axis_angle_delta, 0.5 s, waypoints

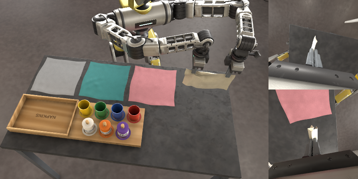R 404 160 157, 0 0 -100, -90 43 0, 2. L 477 310 157, 0 0 -100, 90 -43 0, 2. Base. Camera 980 -331 1003, -54 17 -82, 30 96 0

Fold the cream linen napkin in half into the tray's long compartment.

right position: -0.5 -4.4 0.1; rotation: -0.05 -0.36 0.93 4.4; gripper: 0.2
left position: -1.7 -3.8 0.2; rotation: -0.11 -0.32 0.94 4.6; gripper: 0.2
